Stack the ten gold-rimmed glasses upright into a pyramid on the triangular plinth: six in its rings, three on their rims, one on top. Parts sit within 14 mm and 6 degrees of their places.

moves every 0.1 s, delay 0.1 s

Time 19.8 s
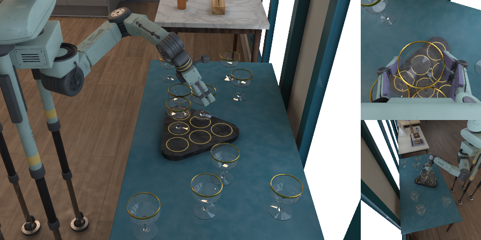C536 R524693554550586513525500403090e442651620

R496514500
R496515500
R498511500
R499506500500500501510
hold
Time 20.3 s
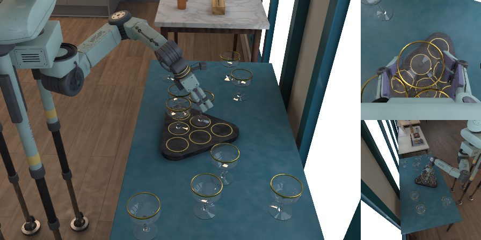C536 R522699554550586513525500403090e442654621

hold
R500500500
hold
hold
R500489498500500500514
R501477495500501500500
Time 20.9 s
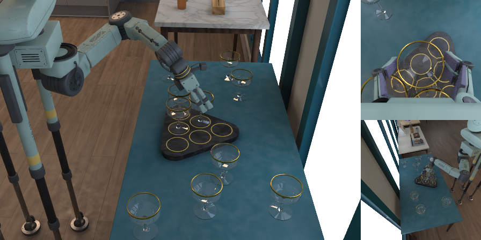C536 R522699553549586513525500403100e442653620

R504469485500504499500
R506470473500507500500e515483486
R509476459500511500500e523485480
R511486452500515500500e527492477
R512494449500517500500e528498477
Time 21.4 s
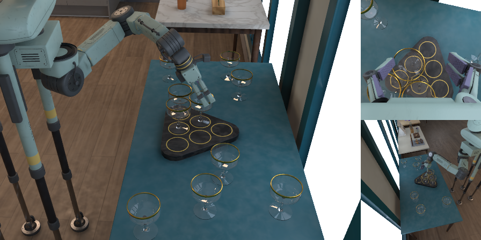C536 R525685540551586507513500401114e451646612

R511498451500518500500e526503479
R510500454499519500500e523507481
R510502456499518500500e521507481
R510503456499518499500e521507479
R509503455500519499500e521508478
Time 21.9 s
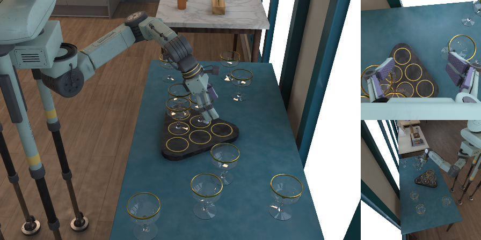C536 R531685514549586490479500402114e465649600

R509504455500518499500e521508476
R510505452499518500500e522510473
R511507452499517500500e521509471
R510510454500515499500e519509471
R507515465500511499500e514512479
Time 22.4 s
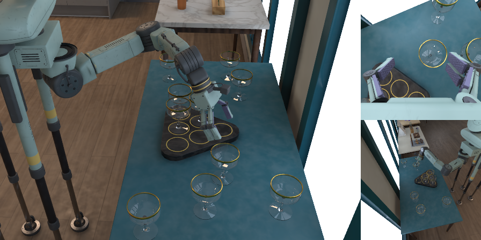C536 R536687492544586475451500413114e474652589

R504517479499507500500e508512489
R502511492499503500500
hold
hold
hold
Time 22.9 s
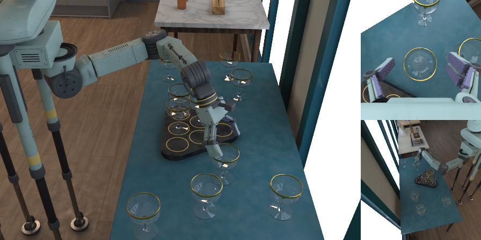C536 R538693481541586470441500419114e478656582

hold
hold
R501514500
R501527500
R500528501
R499520501500500500472
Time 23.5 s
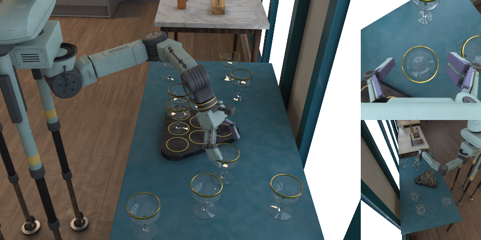C536 R539700481541586470442500419114e479661583

R500513500
R500509500
R500505500
hold
hold
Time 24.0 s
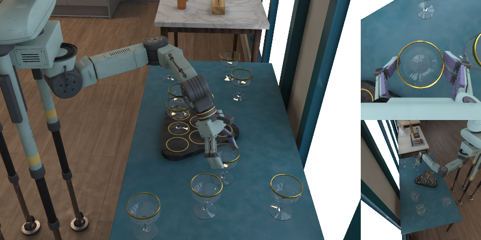C536 R538706482541586470442500419090e479663583

hold
R499490504e497491504
R496480511500501500496
R492474522500502500500
R488473533500504500500
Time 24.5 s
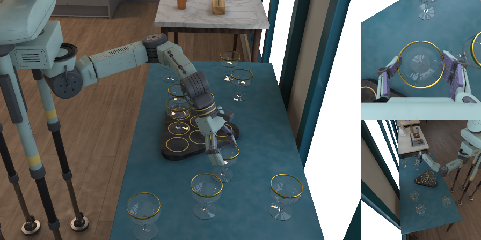C536 R538702484541586470441500419090e478660585

R485476542500505500500
R483481547500506500500e472499539
R483488547500507500500e469503539
R483492548500507500500e468508536
R482495549500506501500e466512535
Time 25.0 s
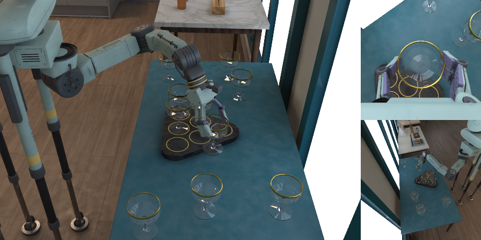C536 R530691505539586466434500425090e464659604

R483498546500506501500e467511530
R487504535
R492509523501502500500
R496507512
hold
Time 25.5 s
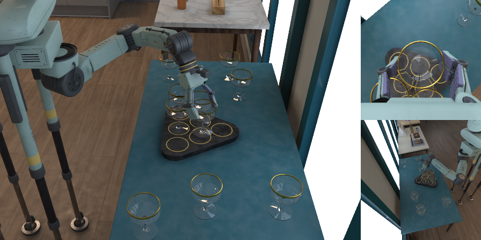C536 R522691526536586463428500431090e449666618

hold
R500500500
hold
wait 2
R499500501
hold
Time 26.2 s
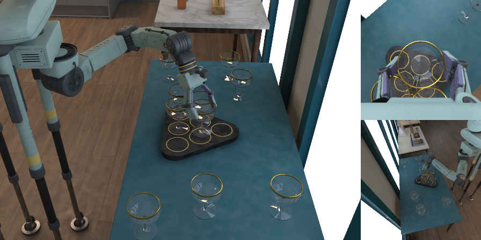C536 R522692527535586463427500431090e448666618

hold
hold
R499506501
R498512503
R498515504
R498514504
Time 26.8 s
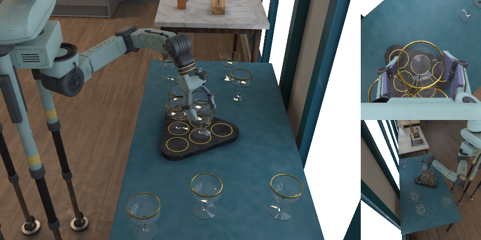C536 R521695528536586463428501431090e447668619

R499510502
R500506501500501500511
R500503500
hold
hold
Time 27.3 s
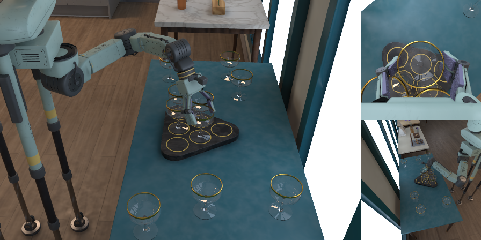C536 R521700529535586463427500432095e446672620

hold
hold
R500488497500500500514
R501477492500499500500e507481495
R502472480500498500500
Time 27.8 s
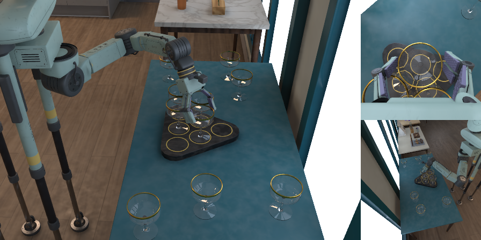C536 R521696528535586463427500432102e446671620

R504472466500496500500
R504481455500494500500e531474472
R503488449500492500500e532475468
R500493445500491500500e532476464
R499497445500490500500e531477459
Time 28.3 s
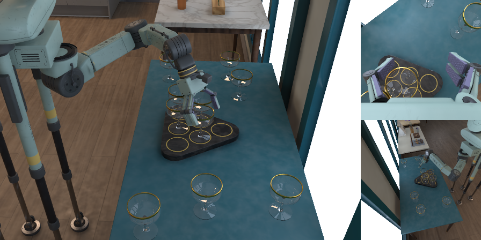C536 R523686507539586467435500424115e460657608

R499499446499489499500e529479455
R499500445499489499500e527480452
R498501446499489500500e524482449
R499501447500489500500
R500502446500489499500
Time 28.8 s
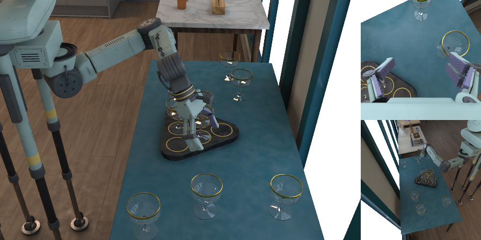C536 R522686477544586475451500413115e475646583

R500503447500490499500
R500506449499491500500e511494445
R500510452499492500500
R500515465500495499500
R500518478500497499500
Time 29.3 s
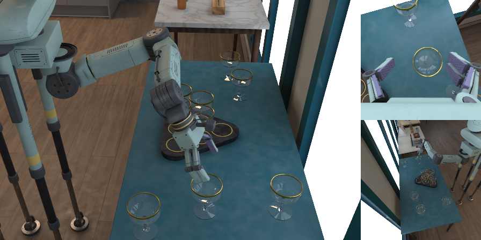C536 R522690449549586484468500405115e484643549

R501513492
hold
hold
R500500500
R500502500
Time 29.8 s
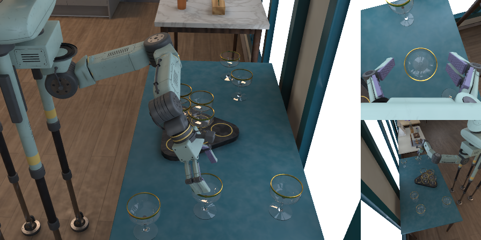C536 R522693447549586484469500405115e484644546

R500514500
R500526500
R500527500e503510501
R500519500500500500471
R500513501
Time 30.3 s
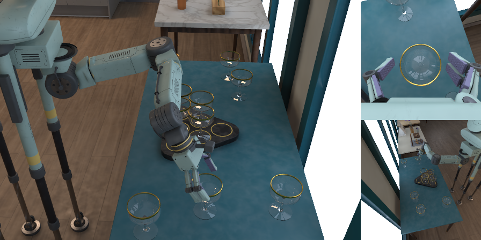C536 R522702447549586484469500405115e485648546

R500509500
R500505500
hold
hold
R500500500
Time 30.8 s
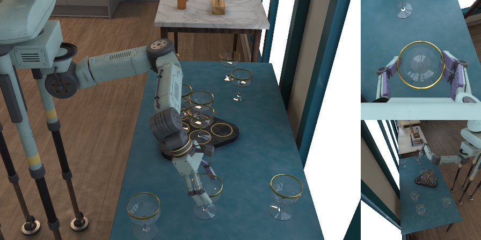C536 R522706447549586484469500405090e486650547

R500499501
R498491506500499500495
R496483514500497500500
R492479526500492500500
R488480536500487500500e493483523
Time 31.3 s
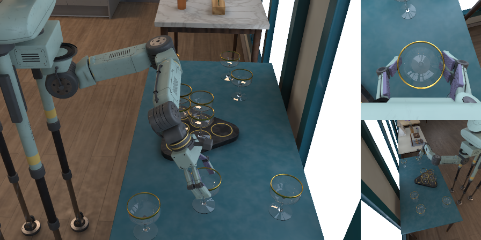C536 R521701451550586485472500404090e485648549

R487483540500484500500e491481523
R488487539500483501500e492485519
R489490537500482501500e492486516
R489491536500481500500
R489493534501481500500
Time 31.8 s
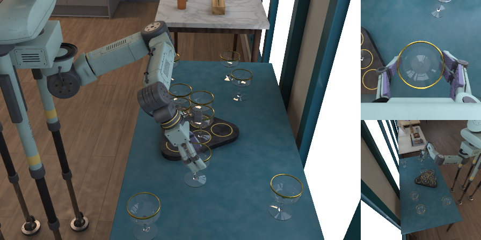C536 R514693473552586502505499400090e480639562

R489495533501481501500
R489495533501481501500
R489496533500482500500
R490496533500482500500e492491513
R489497535500481500500e491490514
